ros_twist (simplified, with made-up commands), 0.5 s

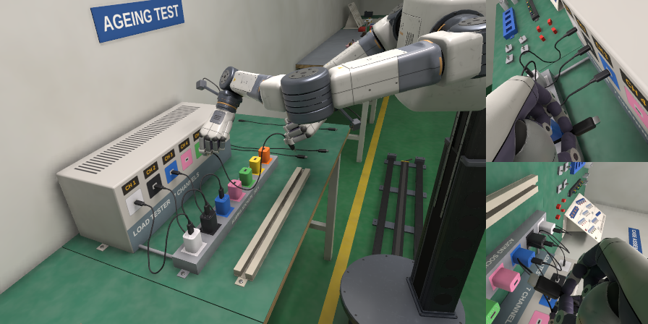R 451 122 210, 83 -14 -54, 16 99 -1, 0, tips 17 35 106, 19 49 108, 6 45 62, -10 43 56, -22 42 51. L 665 133 166, 17 -5 -98, -30 -95 0, 0, tips 17 -35 107, 19 -49 108, 6 -45 62, -10 -44 55, -22 -42 50. Base. Camera 423 957 608, 15 -86 -49, -99 -14 -7

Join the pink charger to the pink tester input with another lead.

right_twist: {linear: {x: 0.099, y: 0.026, z: -0.057}, angular: {x: -0.11, y: -0.68, z: 0.01}}
right_gripper: {position: 0.000}
right_thumb: {thumb_x: 0.000, thumb_y: 0.000, thumb_z: 0.000}
right_index: {index_x: 0.000, index_y: 0.002, index_z: -0.001}
right_middle: {middle_x: 0.000, middle_y: 0.000, middle_z: 0.000}
right_ring: {ring_x: 0.000, ring_y: 0.000, ring_z: 0.000}
right_little: {little_x: 0.000, little_y: 0.000, little_z: 0.000}
left_twist: {linear: {x: 0.016, y: -0.008, z: -0.058}, angular: {x: -0.01, y: -0.02, z: 0.00}}
left_gripper: {position: 0.000}
left_thumb: {thumb_x: 0.000, thumb_y: 0.000, thumb_z: 0.000}
left_index: {index_x: 0.000, index_y: 0.000, index_z: 0.000}
left_middle: {middle_x: 0.000, middle_y: 0.000, middle_z: 0.000}
left_ring: {ring_x: 0.000, ring_y: 0.000, ring_z: 0.000}
left_little: {little_x: 0.000, little_y: 0.000, little_z: 0.000}
cmd_vel: {linear: {x: 0.000, y: 0.000}, angular: {z: 0.000}}
